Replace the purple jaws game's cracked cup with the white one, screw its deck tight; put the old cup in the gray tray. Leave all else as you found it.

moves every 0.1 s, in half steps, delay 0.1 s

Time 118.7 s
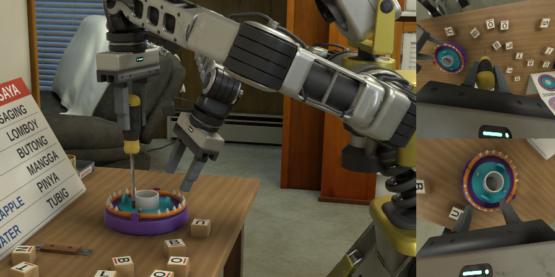C515 R487610577452587509466472590045e502545642 L467571532503600498447501415031e517533486

R520510496461568547500 L500496560501474502500
R498516501462560545500 L499496571500468500500
R484518503468544534500 L497496575500466500500
R481516502478528523500 L497496572500466500500e485484554
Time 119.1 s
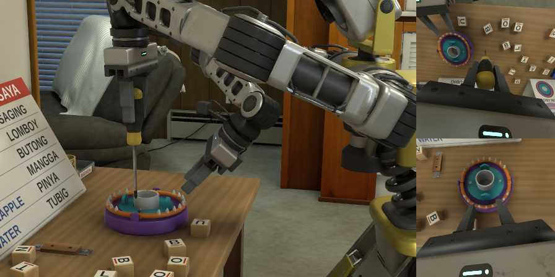C515 R487613577430570513516497599045e501550633 L467570549503600499471500404032e513531495

R490508503 L497494572500466500500
R497502503 L499496574501466502500
R498500501500500500500 L497498572501466502500
L497506562500466500500
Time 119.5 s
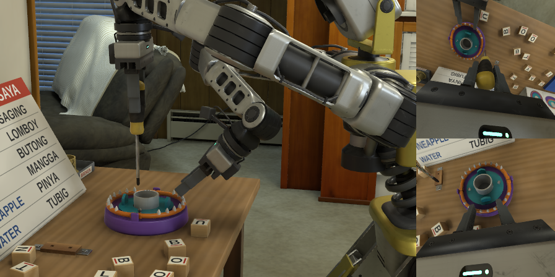C515 R487614577428568514519500598045e501551633 L467569563503600500494500400032e510529508

L498522548500468500500
L499534530500470500500
L499536511500478500500e497506503
L500528503501486502500
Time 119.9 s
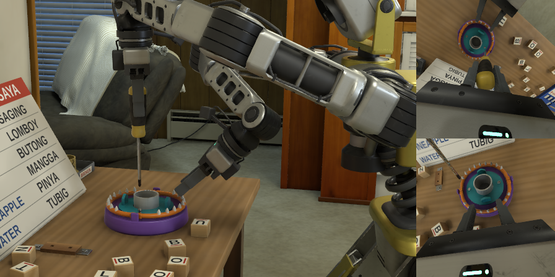C515 R486614577428568514519500598045e501551633 L466575570503600500515500401031e509530513

L500512500
L500504500502498499500
L500500500
hold
